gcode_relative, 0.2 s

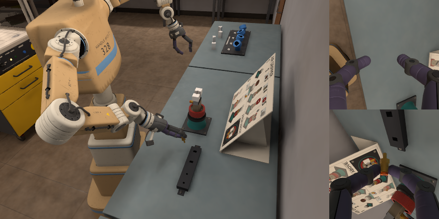R 404 -348 110, 77 8 -64, -57 55 -61, 8, tips 0 -12 146, 0 12 146. L 451 240 180, 40 -3 -91, 85 -36 39, 40, tips 0 28 146, 0 -28 147. Base. Camera 400 -981 780, -6 76 -64, 100 2 -7

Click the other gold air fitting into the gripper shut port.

T1 G91 G1 X-1.7 Y27.4 Z4.1 A-10.6 B-0.8 C10.3 S0.0
T2 G91 G1 X0.2 Y0.3 Z-0.1 A0.0 B0.0 C0.0 S39.9
